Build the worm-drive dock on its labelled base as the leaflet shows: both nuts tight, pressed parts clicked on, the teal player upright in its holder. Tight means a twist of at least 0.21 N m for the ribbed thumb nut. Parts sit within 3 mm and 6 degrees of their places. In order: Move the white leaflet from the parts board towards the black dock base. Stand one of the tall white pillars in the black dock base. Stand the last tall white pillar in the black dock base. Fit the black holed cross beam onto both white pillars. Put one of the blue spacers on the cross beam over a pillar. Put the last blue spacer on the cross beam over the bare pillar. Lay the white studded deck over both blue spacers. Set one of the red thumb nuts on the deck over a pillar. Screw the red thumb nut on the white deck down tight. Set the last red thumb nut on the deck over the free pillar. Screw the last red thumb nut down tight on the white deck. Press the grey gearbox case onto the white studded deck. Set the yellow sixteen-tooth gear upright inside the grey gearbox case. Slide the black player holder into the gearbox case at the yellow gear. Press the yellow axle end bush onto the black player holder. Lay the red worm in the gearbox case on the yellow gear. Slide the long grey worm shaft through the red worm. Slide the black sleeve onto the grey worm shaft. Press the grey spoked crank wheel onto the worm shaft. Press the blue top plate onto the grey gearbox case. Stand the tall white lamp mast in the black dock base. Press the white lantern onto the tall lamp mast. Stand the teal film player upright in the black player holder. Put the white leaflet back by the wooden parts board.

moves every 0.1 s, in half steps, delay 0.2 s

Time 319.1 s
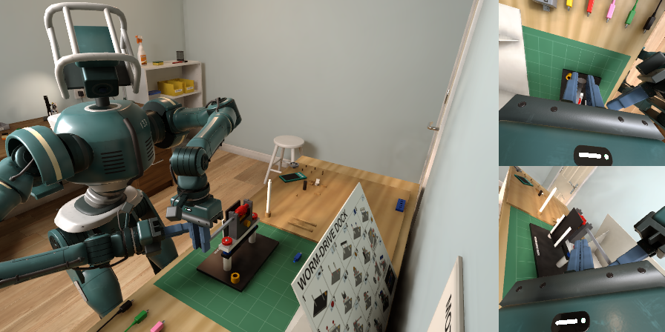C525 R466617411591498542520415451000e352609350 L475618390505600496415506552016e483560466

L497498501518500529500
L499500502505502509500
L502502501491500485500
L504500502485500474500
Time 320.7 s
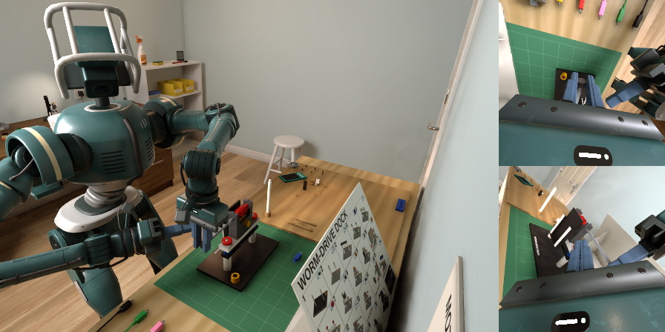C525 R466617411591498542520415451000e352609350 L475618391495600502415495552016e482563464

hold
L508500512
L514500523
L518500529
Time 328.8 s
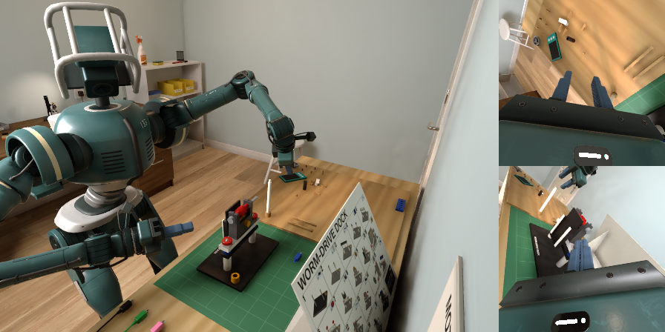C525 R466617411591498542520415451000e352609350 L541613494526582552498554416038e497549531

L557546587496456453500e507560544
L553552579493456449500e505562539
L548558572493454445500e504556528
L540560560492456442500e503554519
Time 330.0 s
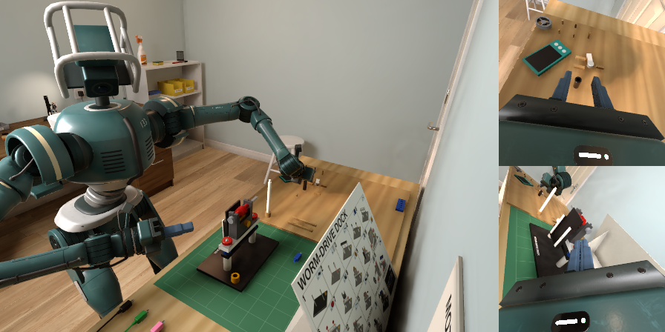C525 R466617411591498541520415451000e352609350 L562640528544557569585499447038e501575545

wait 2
L497514503
L497528507
L500536511
L502536512
L505530509e502524501
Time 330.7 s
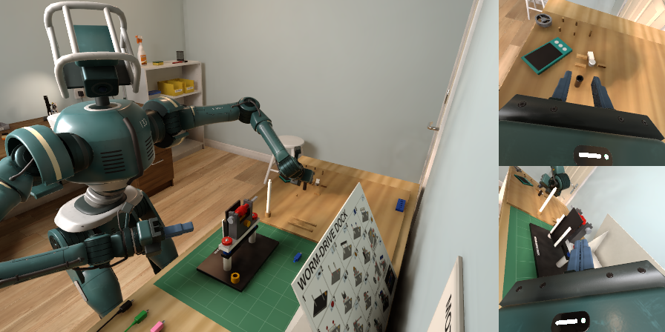C525 R466617411591498542520415451000e352609350 L562643528544557569585500447038e501576545

L505524509e499522502
L502514505e499512502
hold
L500500500
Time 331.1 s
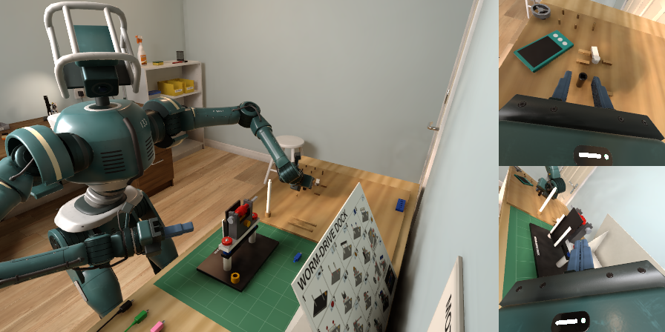C525 R466617411591498541520415451000e352609350 L563650531544557569585500447038e501581545

L500500500500500500462
hold
L500500500
hold
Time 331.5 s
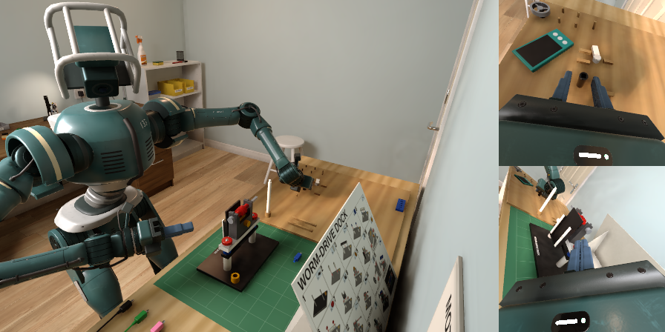C525 R466617411591498542520415451000e352609350 L563650531544557569585500447028e501581545

hold
hold
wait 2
R504500500483498493500 L500480500
R511500500466494483500 L500462500
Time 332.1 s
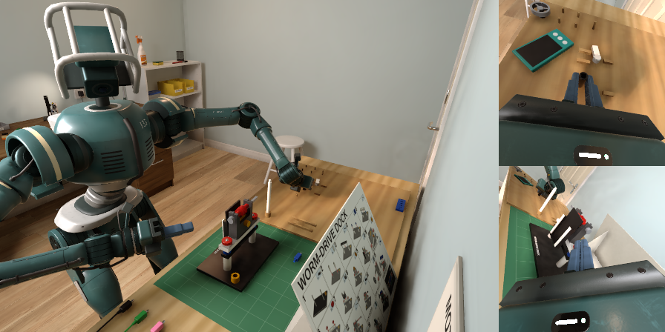C525 R466617411591498541520415451000e352609350 L563650531544557569585500447013e501581545

R513500501460492481500 L497458497495500502500
R511502500462492482500 L496460494491500507500
R511498500462492482500e507508503 L496462494488500508500
R512502498461492479500e520480489 L490458487485498511500
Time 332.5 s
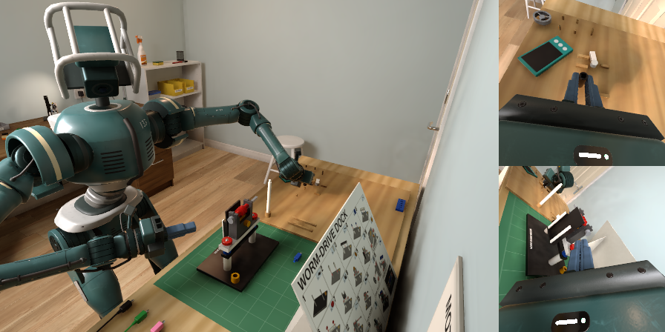C525 R468617412589498546512404474000e353611350 L563643530543560568584499446013e499578548

R513500499456492475500 L480444470474498515500
R513500499450490470500 L471434455465500520500
R515498500445488466500 L459432439462500523500
R517498501440486462500 L450436424461498525500
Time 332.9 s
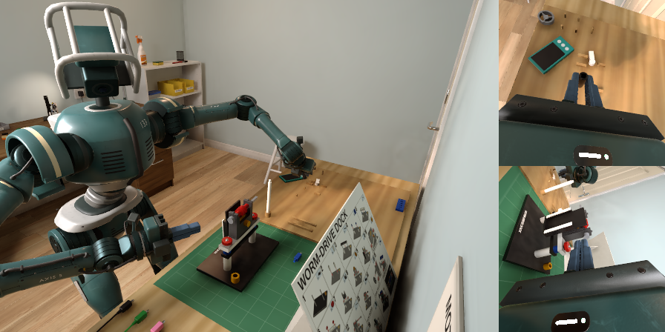C525 R470617412586499551498400501000e357608348 L560634527538571560585499447013e497574552

R520500500439486459500 L443442413461498525500e497472497
R520500500440486457500 L438448406461500525500
R517500501441486455500 L435456403462500523500
R517500501443486454500 L434466400464500524500
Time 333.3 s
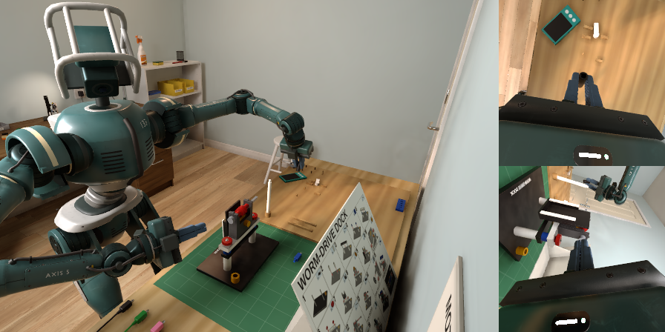C525 R474617412581499559468415542000e365599345 L550620511523591535585499448013e496569554

R520498500444486452500 L433474398464498524500
R519500502445486451500 L430482394461498525500
R517498501448486450500 L428492393457500525500e505500489
R517498501450486448500 L429500392453500528500
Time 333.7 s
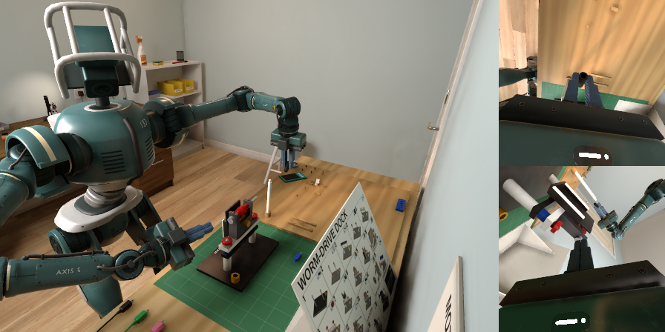C525 R478617412574500568439456566000e371596345 L535611489506599508585499448013e497567550

R518498499451486447500 L432512395447498534500
R520500500451486447500 L438526404443498537500
R519500502454486446500 L457528432453498530500
R517500501455486442500 L474522459468498519500
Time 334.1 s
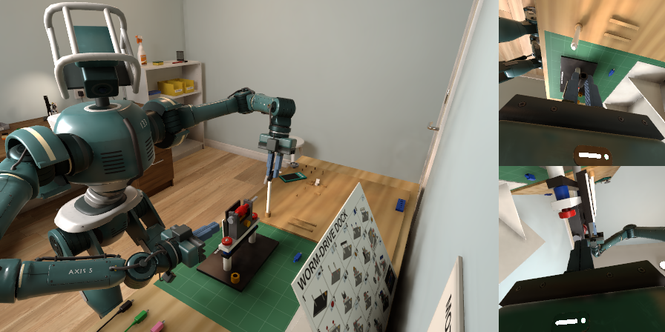C525 R482617412566500575425512565000e377597346 L519610466485595474585499448013e498569548

R517500501458486441500 L487514479483498510500
R517498501460486442500
R515498500465488450500e527508509
R511498500475490461500e521504507
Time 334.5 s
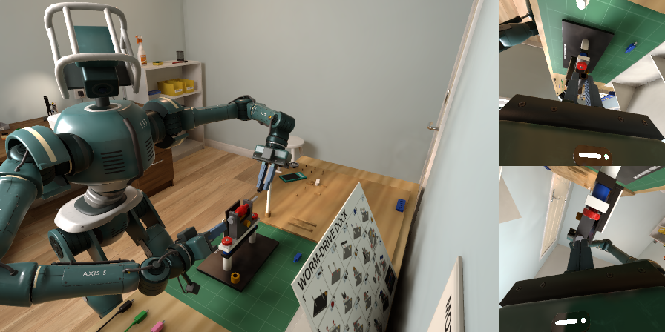C525 R486616412558500582437563545000e383600347 L512615455471582450586499449013e498576551

R506498501488494477500
hold
hold
hold
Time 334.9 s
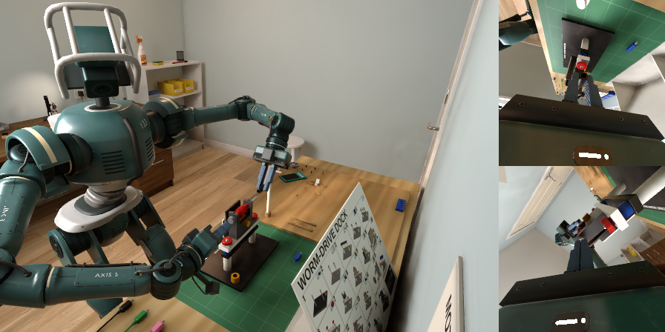C525 R488616412551500586457586526000e388602349 L512615455471582450586499449013e498576551

hold
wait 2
R502498510498500499500
R505496519499500497500 L499500497
R506496522 L498506495
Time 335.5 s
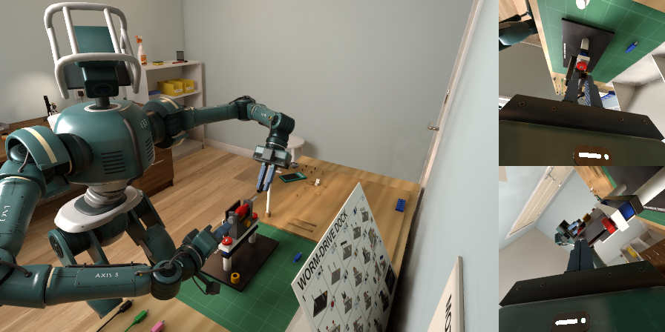C525 R488616412552500586457586526000e388602349 L512615455471582450586499449013e498576551

R506498518501498498500 L497514492
R504500510 L498516490
L499514491
R500500500 L500508496
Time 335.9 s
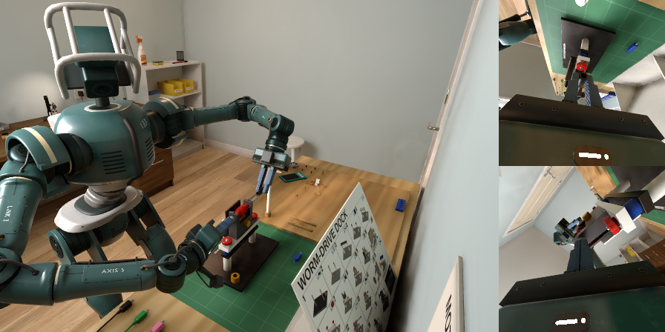C525 R490616417551499586458587525000e390603350 L512617454471582450586499449013e499577550

hold
hold
L497500497
L496500494
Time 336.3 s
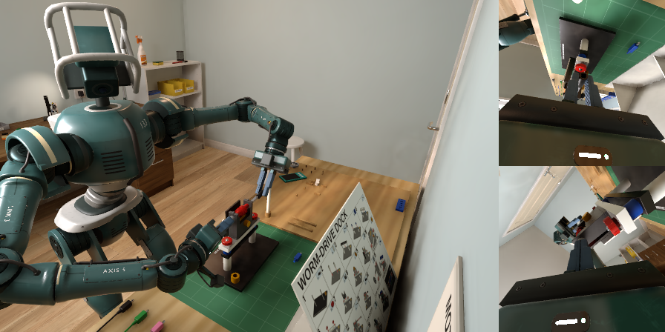C525 R490616417551499586458587526000e390603350 L512618453471582450586499449013e499577549

L494500493
L496500494
L498500495
hold
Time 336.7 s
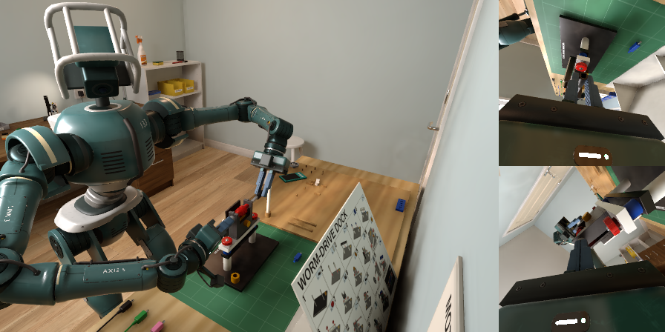C525 R490616417551499586458587526000e390603350 L511618452471582450586499449013e499577549

hold
hold
L497500497
L494500493
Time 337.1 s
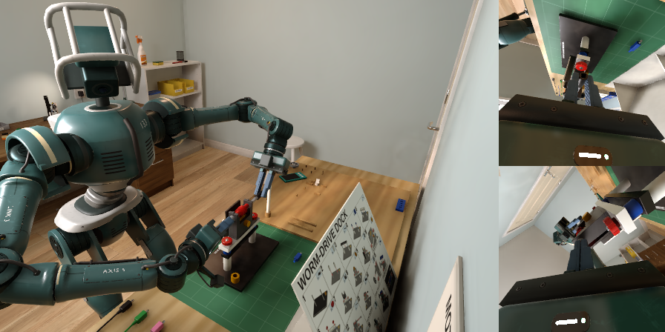C525 R490616417551499586458587526000e390603350 L511618451471582450586499449013e499577548

L496500494
hold
hold
hold
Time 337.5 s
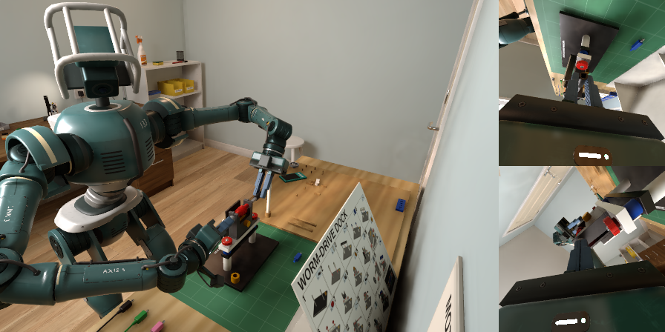C525 R490616417551499586458587526000e390603350 L510618450471582450586499449013e500577548

L495500491
L488500482
L486500477
L487500475
L487500475
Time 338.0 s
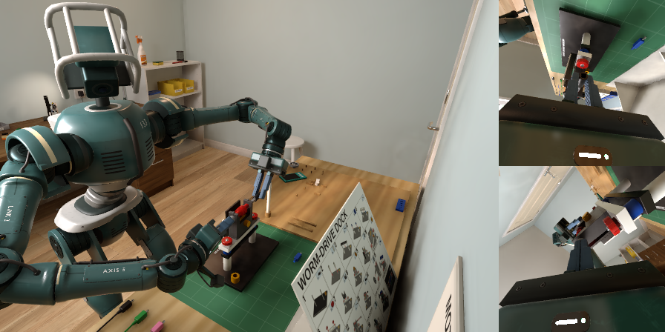C525 R490616417551499586458587526000e390603350 L509618448471582450586499449013e500577546

L486500477
L488500482
L494500489
L496500494
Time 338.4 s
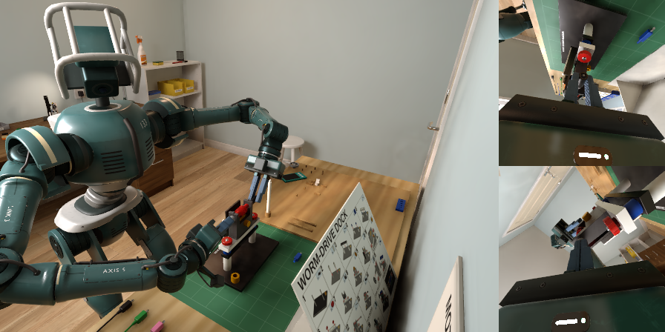C525 R490616417551499586458587526000e390603350 L506618443471582450586499449013e502576542

hold
hold
R494500489 L500502500500500500515
R487500479 L500500500
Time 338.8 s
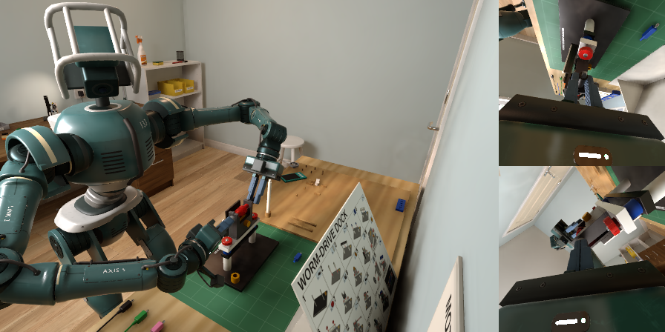C525 R490616417551499586458587526000e390603350 L505618441471582450586499449013e502576541

R485500474 L505496509
R486498477 L513490521
R492498488 L519486532
L520484535
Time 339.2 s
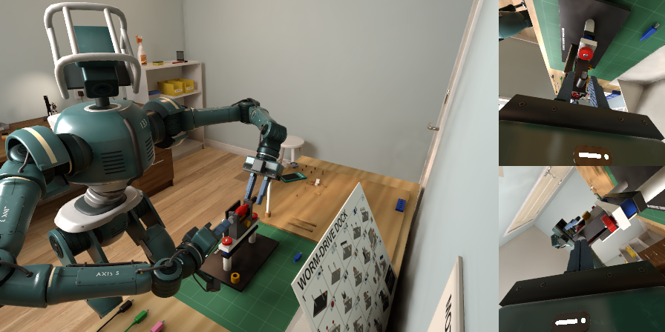C525 R487616412551499586458587526000e386602349 L506618443471582450586499449028e501576543

L518486529
L513490521
L506494511
hold
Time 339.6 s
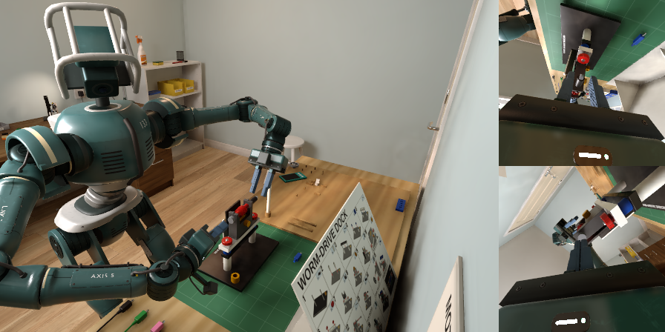C525 R486615412551499586458587525000e386602349 L510615449471582450586499449028e500576547

hold
hold
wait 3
L508506521506498501538
L519512547514494497500e489488521
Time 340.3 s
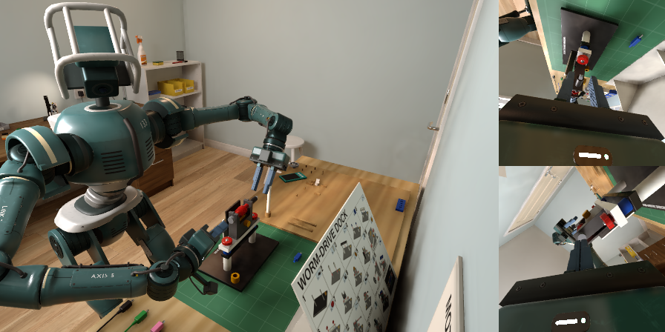C525 R486615412551499586458587525000e386602349 L510614450471582450586499449028e500576547

L530520578521490496500
L537524598528488495500
R500500500 L541526609533488494500
L542528611533488494500
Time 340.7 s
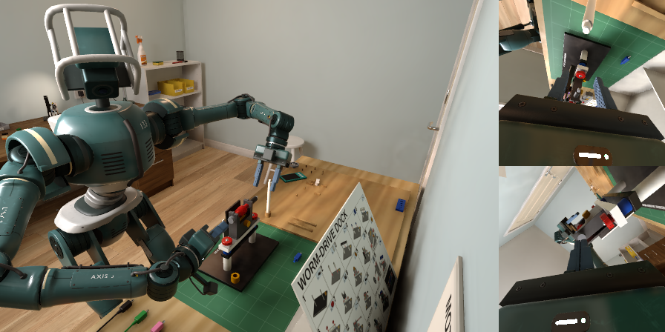C525 R486615412551499586458587526000e386603348 L515617463476588459589503454051e497575552

L541528613534486493500
L541526613534486493500
L543524614534486493500
L543526614533486494500e484498522
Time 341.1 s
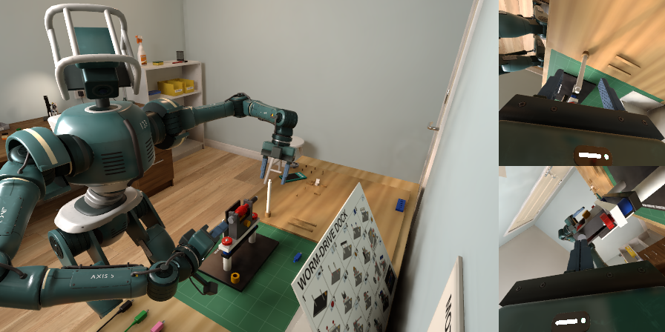C525 R486616412551499586458587525000e386603348 L524623488483597480593509465066e493575560

L541526613533486494500
L541524613534488493500
L541524613535488493500
L541522613534486493500
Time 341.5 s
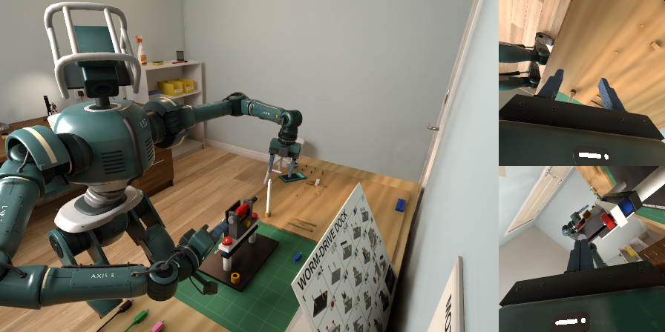C525 R486616412551499586458587525000e386602349 L533629513489599503597512478066e489576566

L541522613534486493500
L541522613534486493500
L541522613533488494500
L539522612533488494500
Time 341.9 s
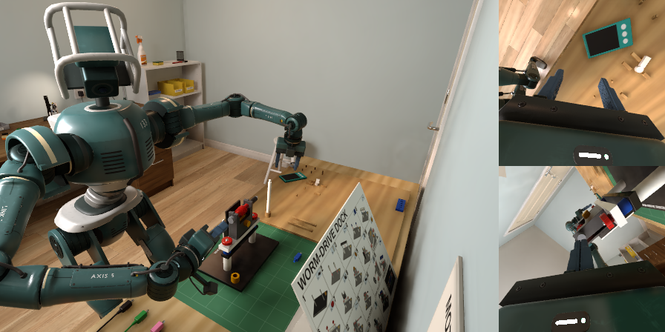C525 R486616412551499586458587525000e386602349 L542634538492596527599511491066e487578568

L539522612534486493500e509500489
L542520611534486493500
L541518609532488492500
L538518601531490494500
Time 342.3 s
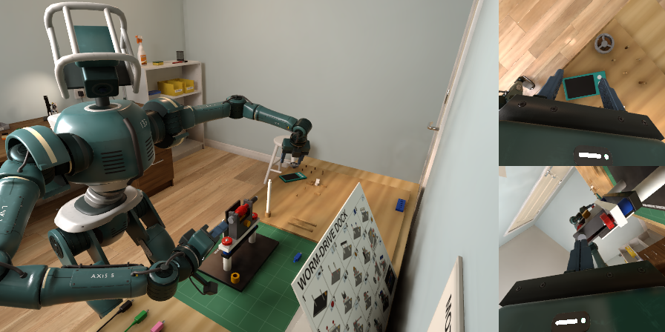C525 R486615412551499586458587525000e386602349 L551638563491587549600507505066e488579567

L530514578525492493500
L520508550516496494500
L511504524508498497500
hold
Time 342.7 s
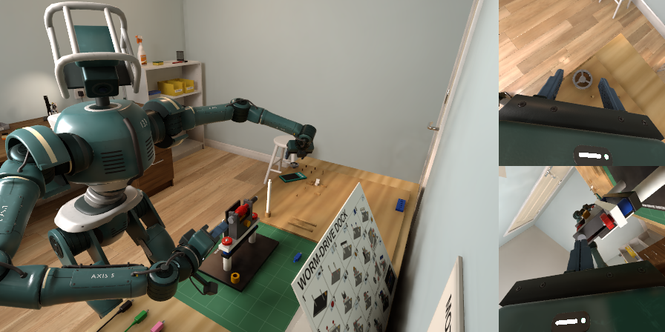C525 R486616412551499586458587525000e386602349 L558642583490576564599501513066e492581562

hold
hold
hold
hold
hold
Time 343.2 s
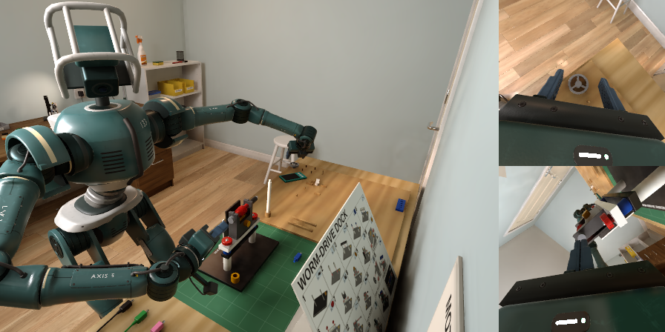C525 R486616412551499586458587526000e386602349 L559642585491575566599500514066e492581561

L500516500
L497532501
L497538501
L499536502
L500534500
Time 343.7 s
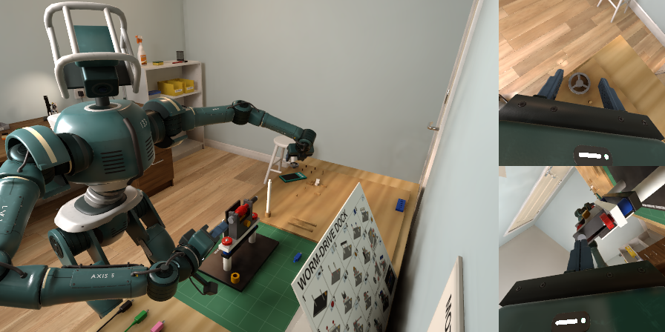C525 R486616412551499586458587525000e386602349 L558648585491574566599500514066e493583560

L499528497
L501516498
L500504500
hold
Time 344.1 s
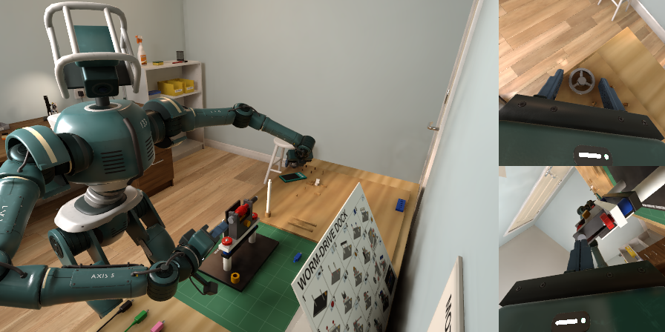C525 R486616412551499586458587525000e386602349 L558653585491574566599500514066e494585559

L500500500500500500460
L500500500500500500460
L500500500500500500460
L500500500500500500460
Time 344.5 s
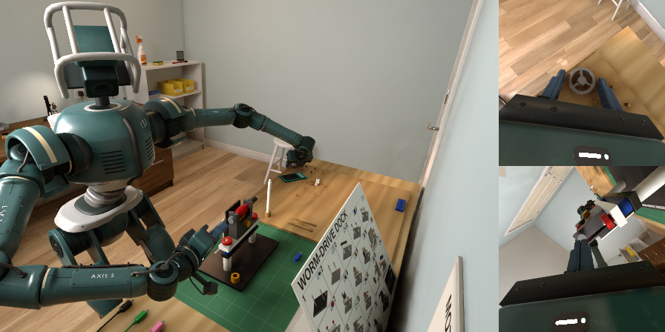C525 R486616412551499586458587525000e386602349 L558653585491575566599500514055e494586558

L500500500500500500460
L500500500500500500490
L500500500500500500490
L500500500500500500490
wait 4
R486496513497502501500 L500480500
R469490532 L499458497497500501500
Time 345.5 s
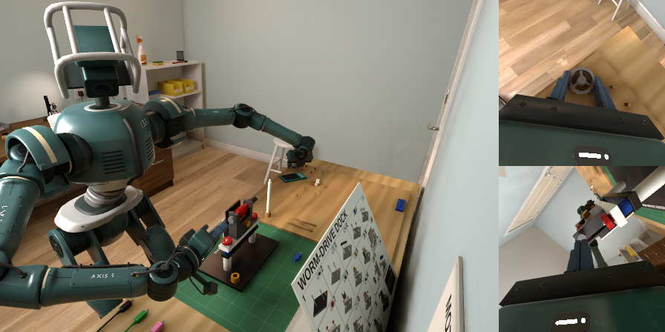C525 R486616412551499586458587526000e386602349 L558653585491575566599500514043e494586558

R450482552497502501500 L494440484484502506500
R437478567497504503500 L488432462471506512500
R439470578496504505500 L477430436463506515500
R454466583496506505500 L469434415461506516500
